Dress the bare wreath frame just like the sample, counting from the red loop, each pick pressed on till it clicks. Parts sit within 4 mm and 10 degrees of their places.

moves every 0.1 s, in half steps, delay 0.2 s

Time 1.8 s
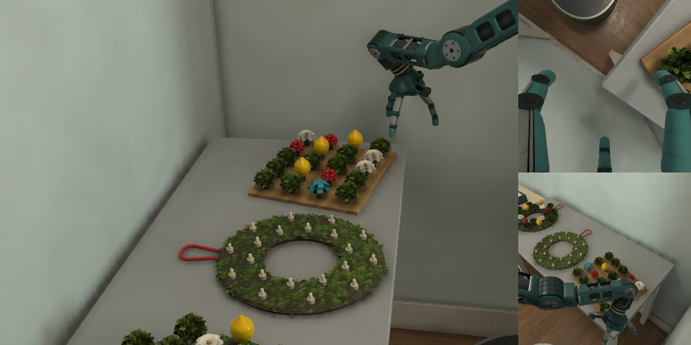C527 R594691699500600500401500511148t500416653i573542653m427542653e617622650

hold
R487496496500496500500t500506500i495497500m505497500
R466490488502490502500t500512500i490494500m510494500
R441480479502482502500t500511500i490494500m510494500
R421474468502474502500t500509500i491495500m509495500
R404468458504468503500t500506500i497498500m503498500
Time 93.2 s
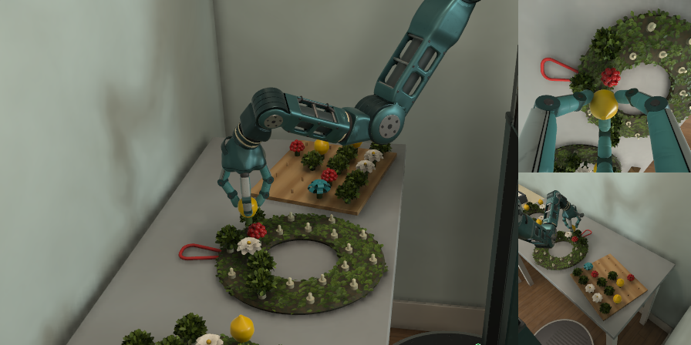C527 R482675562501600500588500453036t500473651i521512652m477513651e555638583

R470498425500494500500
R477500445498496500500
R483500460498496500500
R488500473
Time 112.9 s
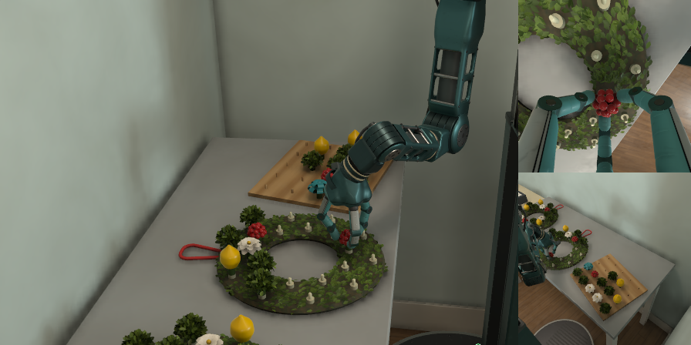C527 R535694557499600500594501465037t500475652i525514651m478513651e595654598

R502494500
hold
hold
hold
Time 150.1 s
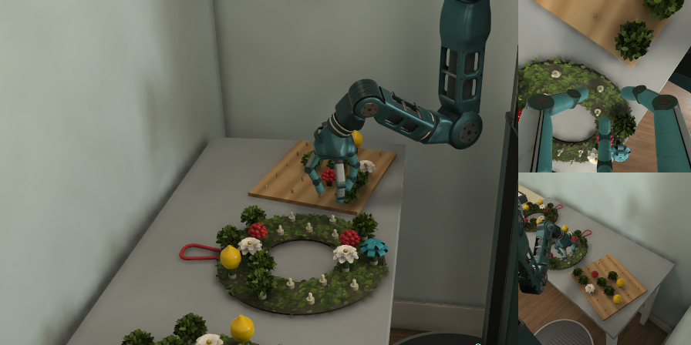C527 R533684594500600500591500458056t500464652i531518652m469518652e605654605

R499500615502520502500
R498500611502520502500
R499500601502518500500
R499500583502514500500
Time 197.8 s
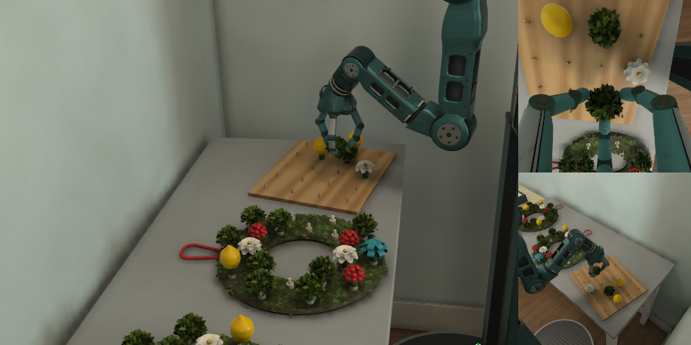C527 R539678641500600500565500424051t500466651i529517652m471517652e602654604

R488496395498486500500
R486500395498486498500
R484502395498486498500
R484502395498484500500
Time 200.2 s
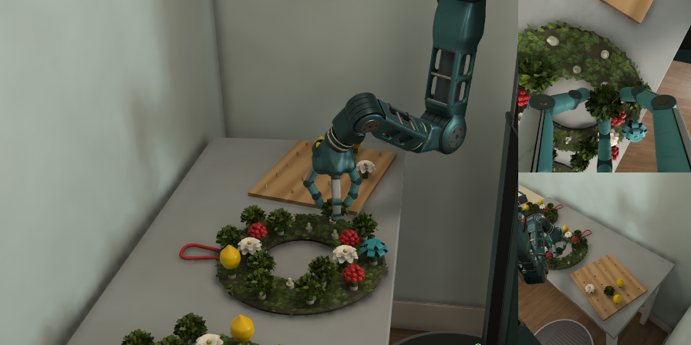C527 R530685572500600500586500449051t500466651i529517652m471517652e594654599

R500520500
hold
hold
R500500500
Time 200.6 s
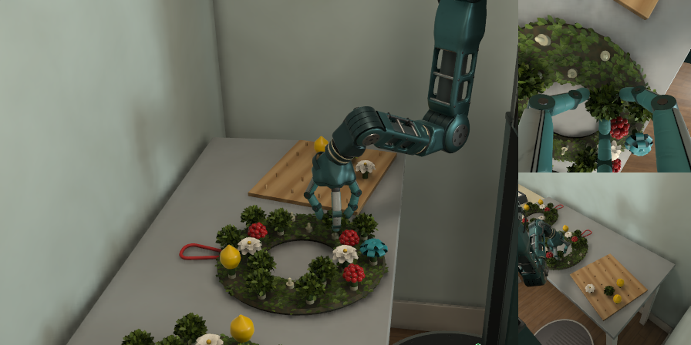C527 R530691572500600500586500449051t500466651i529517652m471517652e596654600

hold
R500502500
R500508500
R500516500
R500520500
R500518500
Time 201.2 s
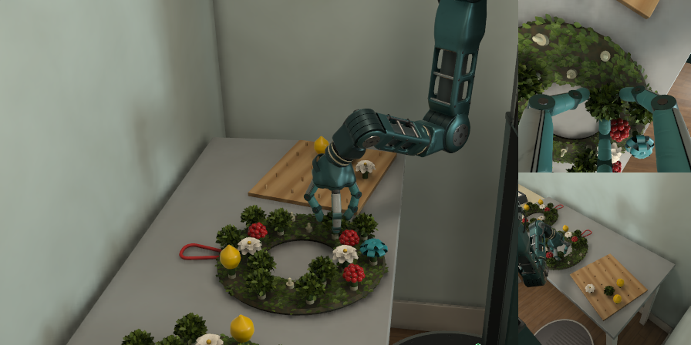C527 R530692572500600500586500449051t500466651i529517652m471517652e596654601

R500516500t500524490i470483485m530483485
hold
R500510500
R500504500
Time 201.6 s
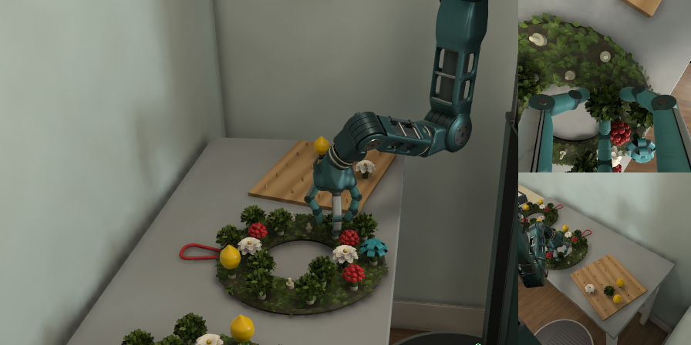C527 R530694572499600499586501449051t500467651i529517651m471517651e596654601

R500498500
R500494500
hold
hold
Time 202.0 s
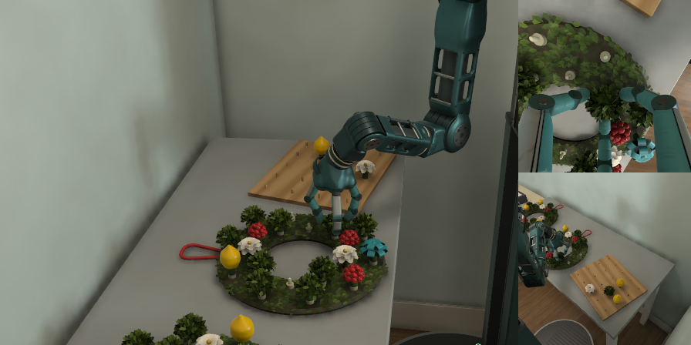C527 R530693572500600500586500450051t500467651i529517651m471517652e596654601

R500498500t500518494i476486490m524486490
R500500500t500506498i492495497m508495497
Rt500499500i501500500m499500500
R500498500t500499500
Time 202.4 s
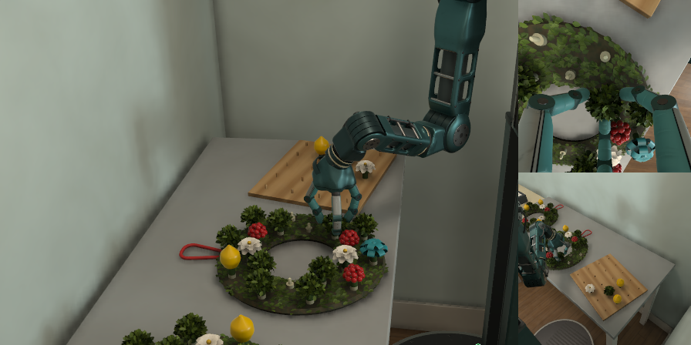C527 R530693572500600500586500449051t500466651i529517652m471517652e596654601

R500482500t500499500i501501500m499501500
R501464504t500499500i501501500m499501500
R506450517500508500500t500499500
R515448536502518500500t500498500i502501500m498501500
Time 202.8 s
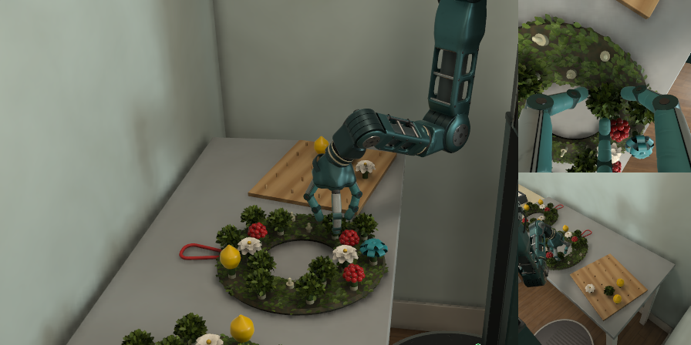C527 R530690572500600499586500449056t500464652i531518652m469518652e596654600

R524462561502528500500i502501500m498501500
R530480579500534500500t500498500
R531494587500538500500t500499500
R531498587500540500500t500499501
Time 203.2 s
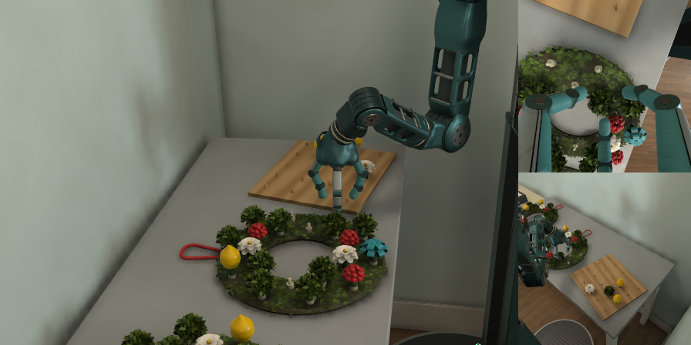C527 R534682582500600500578500437060t500462652i533519652m467519652e596654601

R531500585502540498500
R533500584502540498500
R531500585502538500500
R533502586502538500500
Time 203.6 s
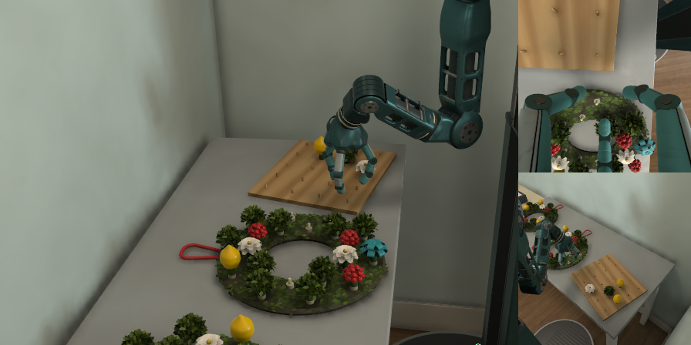C527 R540681600500600499557499418061t500461652i533519652m467519652e604654605

R531500587502540500500
R531500587502540500500
R531502587502538500500
R531502585502538500500
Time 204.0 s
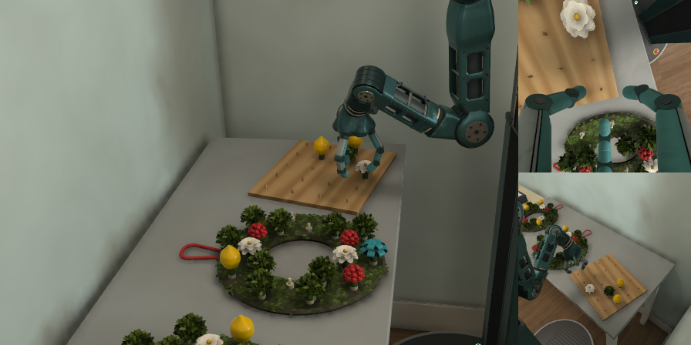C527 R548681620500600499528499404061t500461653i533519652m467519652e612654604

R531504583502538500500
R529508581502538500500
R525510569502532500500
R517508556502524500500
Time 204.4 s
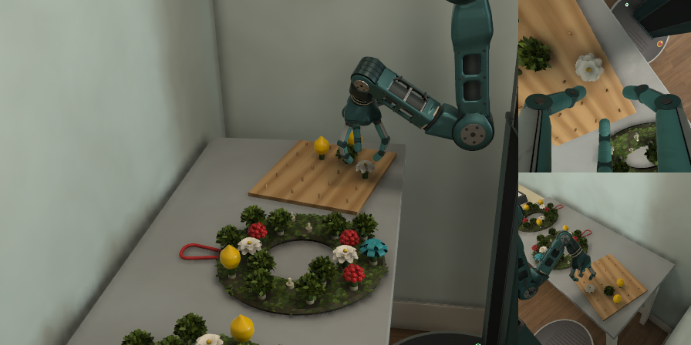C527 R554682635500600499504499400061t500461653i533519652m467519652e612654601

R510504531502512498500
hold
R498500500502500500500
hold
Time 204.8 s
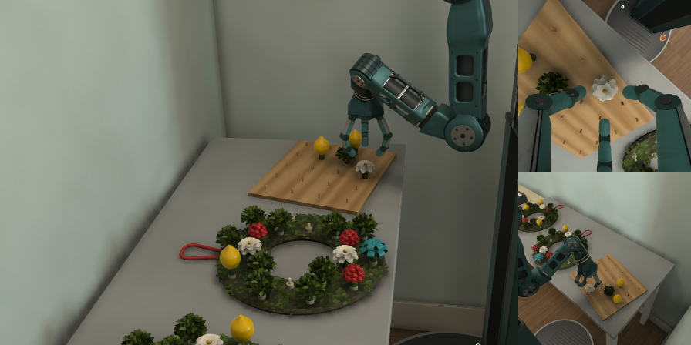C527 R558683645500600500489500401061t500461653i533519652m467519652e608654600

R500500500
R500504500
R500518500
R500536500
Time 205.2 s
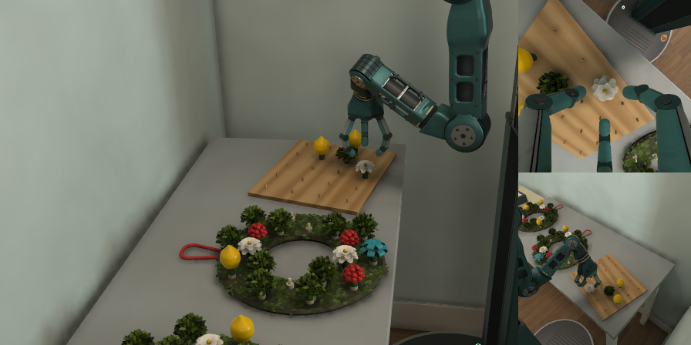C527 R557683645500600500489500401061t500461653i533519652m467519652e609654600

R500548500
R502550500
R500542500
R500530500
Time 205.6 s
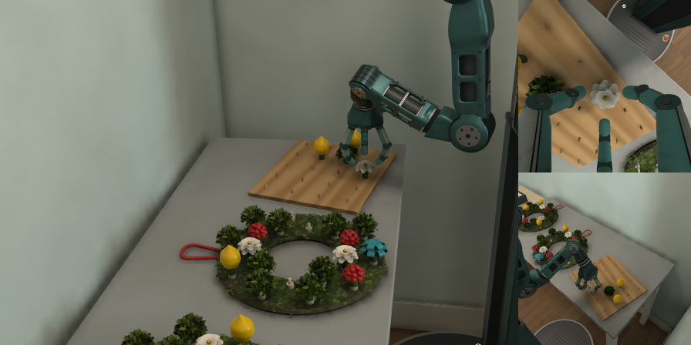C527 R557691645500600500489500401061t500461653i533519652m467519652e611654599

hold
R500504500
hold
hold
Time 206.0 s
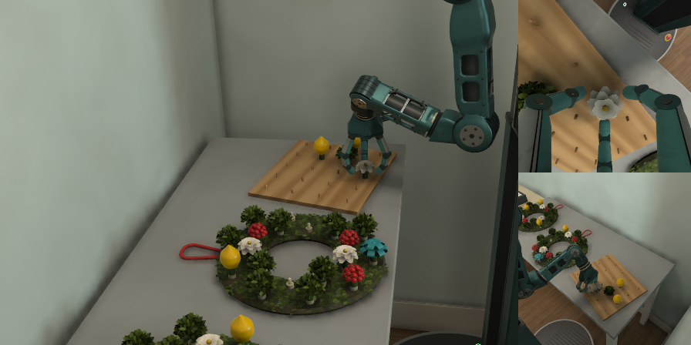C527 R557697645500600500489500401061t500461653i533519652m467519652e613653598

Rt500503500i498499500m502499500
Rt500505500i496498500m504498500
Rt500505500
Rt500505500i496498500m504498500
Rt500505500i496498500m504498500
Rt500505500
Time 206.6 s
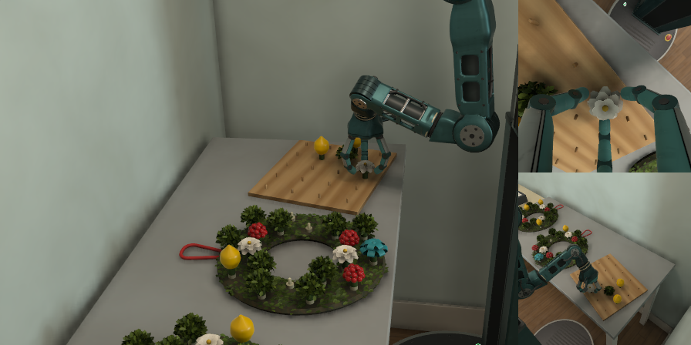C527 R557697645500600500489500401053t500466653i530517652m470517652e613653598

Rt500501500i501500500m504498500
Rt500509497i489494496m511494496
Rt500519492i477487489m523487489
Rt500527487i468481482m531482482
R500498500t500526488i469482483m530483483
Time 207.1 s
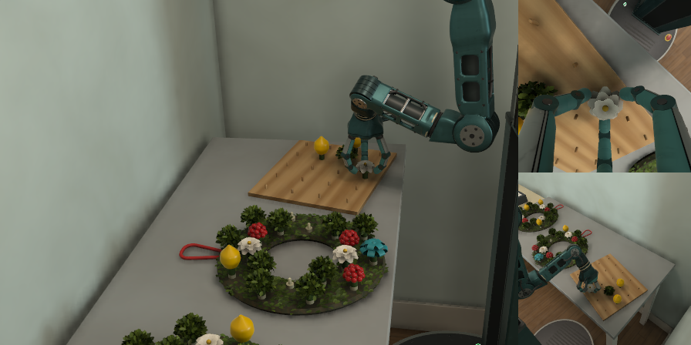C527 R557696645500600500489500401046t500470652i528516652m473516652e613653598

R500488500t500525489
R500474500
R498460498
R493450493500496500500
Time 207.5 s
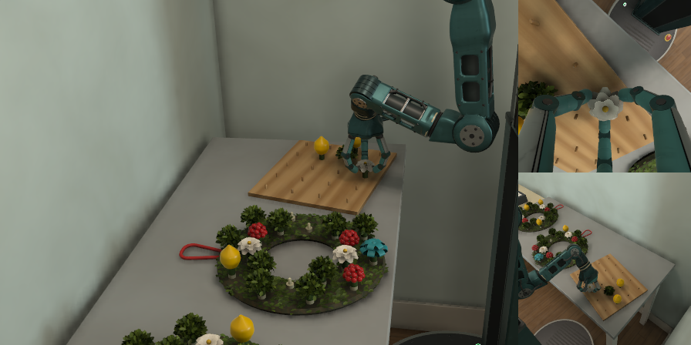C527 R557696645500600500489500401044t500471652i527516651m474515651e613653598

R479440480500488500500
R465436464500480500500
R453448448498472498500
R445462436498466498500
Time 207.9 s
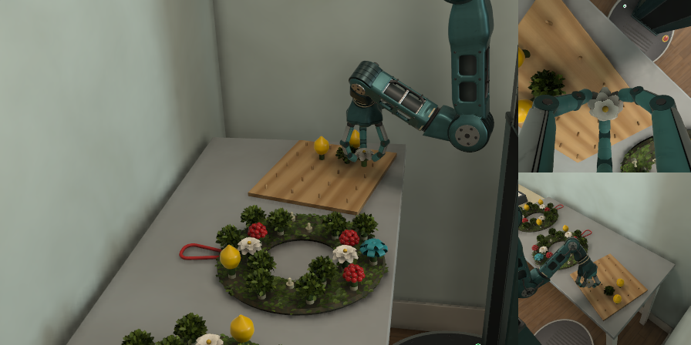C527 R555685643500600501493500400044t500471652i527516651m474515651e610654600

R440478429498462500500
R440488425500464500500
R442496423500464500500
R444498423498464500500
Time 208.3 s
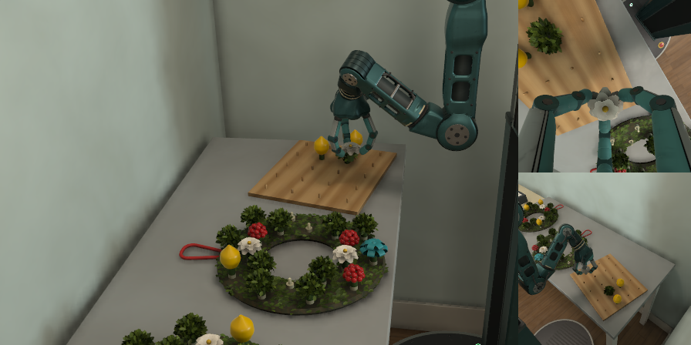C527 R545677631500600500516500401044t500471652i527516651m474515651e602654604

R445500420498462500500
R447500418498462500500
R449500416498464502500
R451500414498464502500
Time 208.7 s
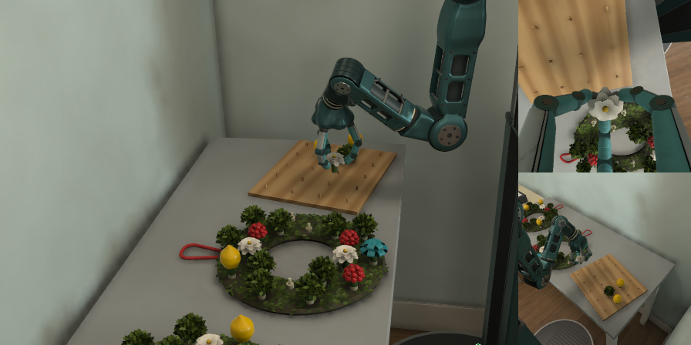C527 R531676612501600501545500410044t500471652i527516651m474515651e593654603

R455500413498464500500
R459500419498466500500
R467500430498472500500
R474500443498478500500
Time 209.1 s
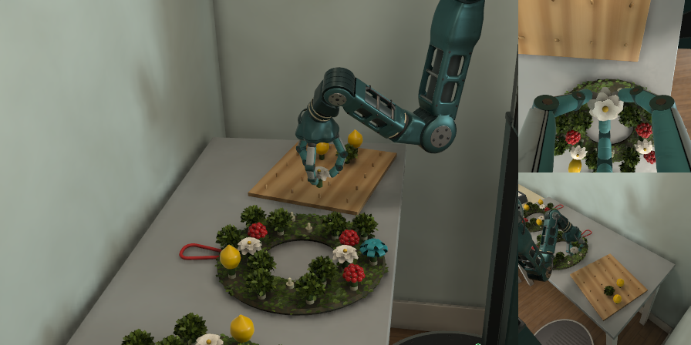C527 R522676596500600501564500423044t500471652i527516651m474515651e587653600

R480500456498482500500
R488500467498486500500
R494498483
R497498494500498502500
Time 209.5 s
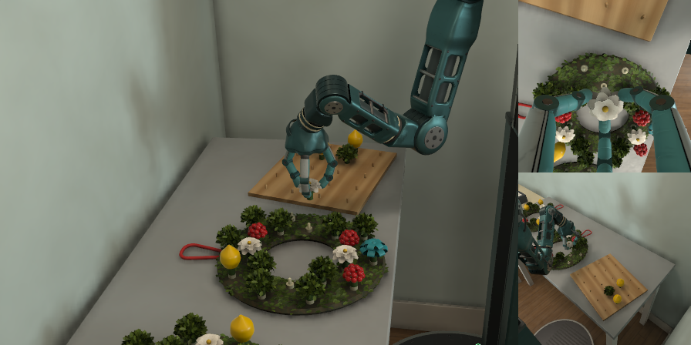C527 R517676583501600500576500435044t500471652i527516651m474515651e582652595

R500500500
hold
R500504502
R500520502
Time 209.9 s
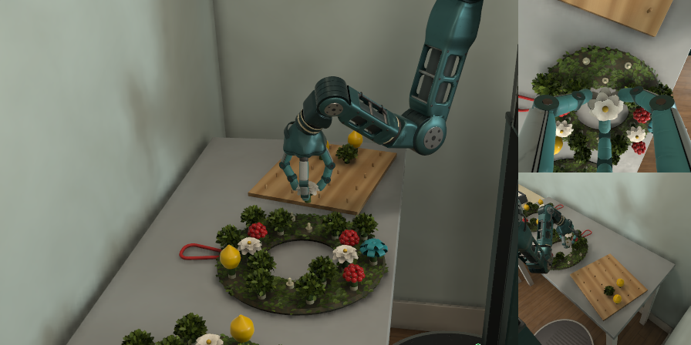C527 R516676581500600500578500438044t500471652i527516651m474515651e581652595

R500538502
R500550500
R500552500
R502546500
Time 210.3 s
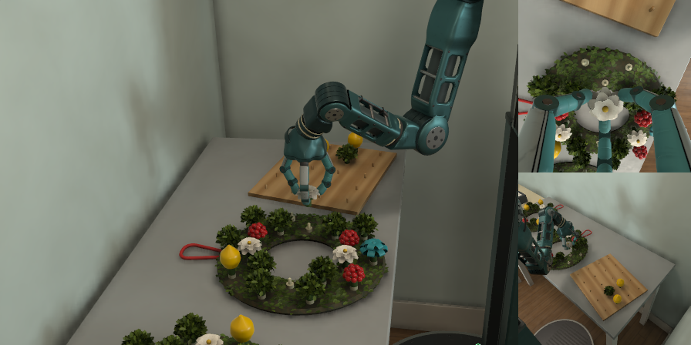C527 R516680581500600500578500438044t500471652i527516651m474515651e583652596

R502534500
R500526500
R500520500
hold
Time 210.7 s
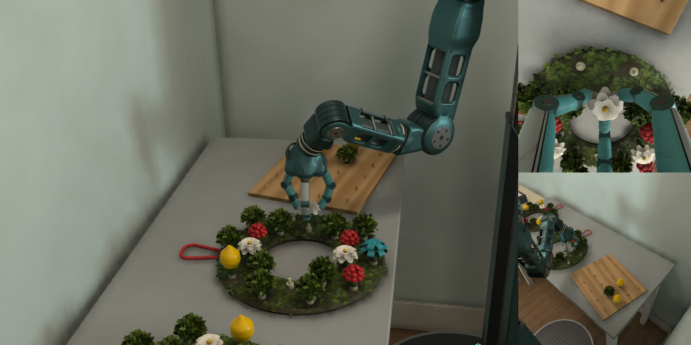C527 R516690581500600500578500438044t500471652i527516651m474515651e586653597

hold
R500500500
hold
R500502500
R500508500
R500516500
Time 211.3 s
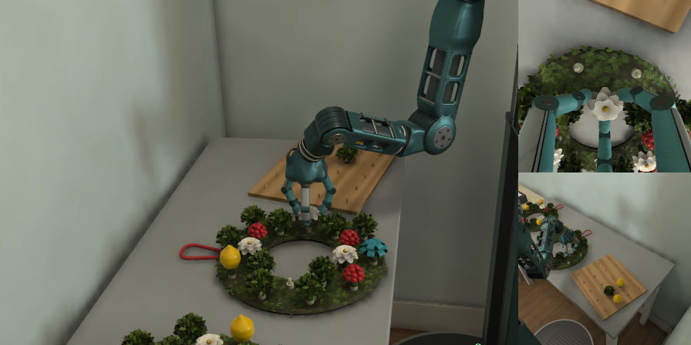C527 R516692581500600500578500438044t500471652i527516651m474515651e587653597

R500520500
R500518500
R500518502
Ri470483484m530484484
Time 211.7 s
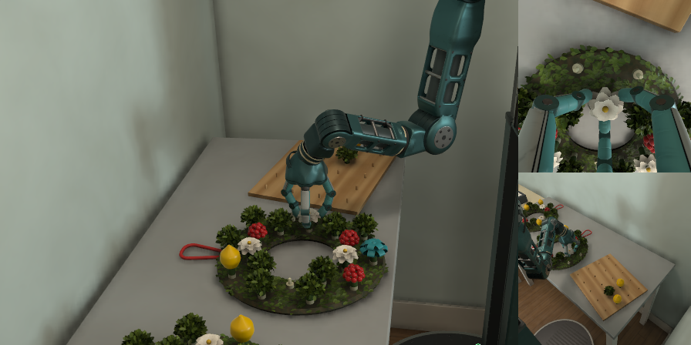C527 R516694581499600500578501438044t500471652i527516651m474515651e587653598

R500512500
R500504500
R500500502
R500496502
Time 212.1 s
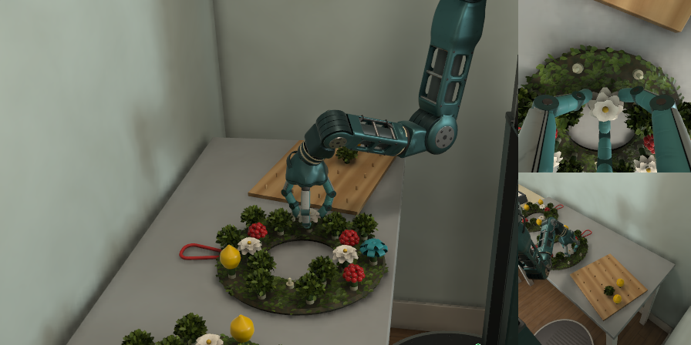C527 R516694581499600500578501438044t500471652i527516651m474515651e587653598

hold
hold
R500498502t500519492i476486489m523487489
R500500500t500507498i492495497m508495497
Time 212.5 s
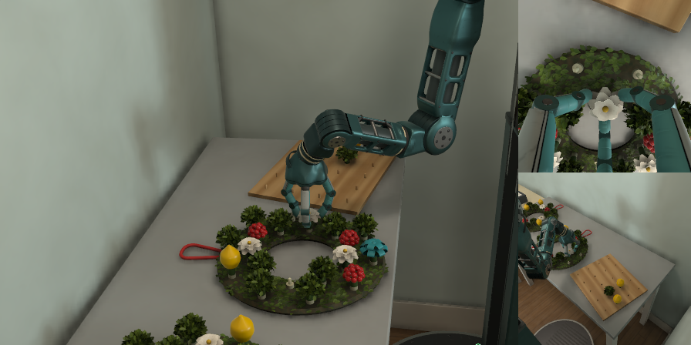C527 R516694581500600500578500438044t500471652i527516651m474515651e587653598

Rt500499500i501500500m499500500
R500498502t500499500
R500484502t500499500i501501500m499501500
R502466504t500498500i501501500m499501500
R509454523500504500500t500493500i505503500m496502500
R518454548500508500500
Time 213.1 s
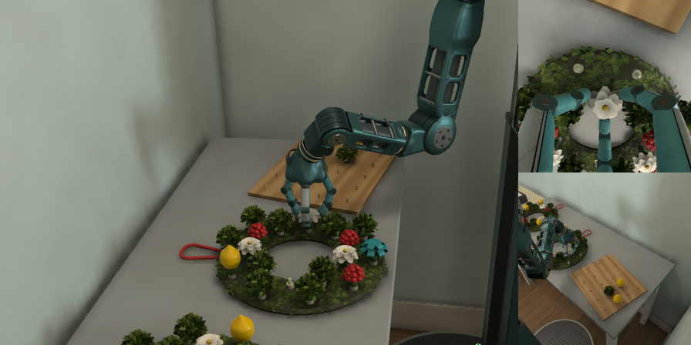C527 R516692581500600500578500438049t500469652i529517652m471517652e587653598

R528470575500512500500t500495500m496502500
R535484596500514498500
R540496606500516498500i501500500
R540500606500518500500i500500501m499500501
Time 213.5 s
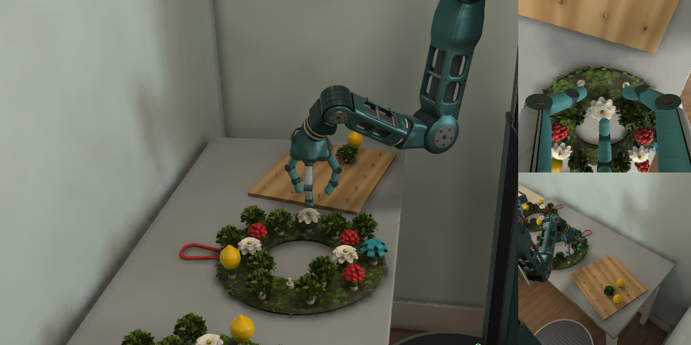C527 R520684593499600500574500433061t500462652i533519652m467519652e589654600

R540500606502518500500
R540500606502518500500
R540500606502516500500
R538500604502516500500
